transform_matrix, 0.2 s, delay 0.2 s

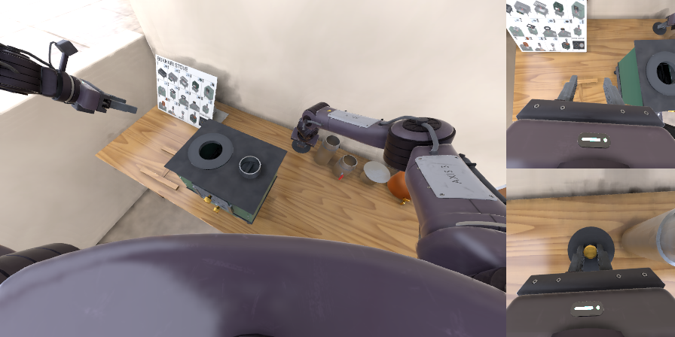R 667 -217 86, 37 -16 -91, -39 -92 0, 23. L 537 416 398, 51 -35 -79, -55 -83 1, 50. Base. Camera 125 5 754, 50 2 -87, 4 -100 0
right matrix: 0.841 -0.392 0.372 0.667 -0.359 -0.920 -0.158 -0.217 0.404 0.000 -0.915 0.086; gripper: 0.023
left matrix: 0.659 -0.553 0.510 0.537 -0.431 -0.833 -0.347 0.416 0.617 0.009 -0.787 0.398; gripper: 0.050
base: 0.000 0.000 0.000

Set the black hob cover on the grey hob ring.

right matrix: 0.895 -0.203 0.396 0.650 -0.186 -0.979 -0.082 -0.189 0.405 0.000 -0.914 0.173; gripper: 0.012
left matrix: 0.658 -0.553 0.511 0.536 -0.431 -0.833 -0.347 0.416 0.618 0.009 -0.786 0.399
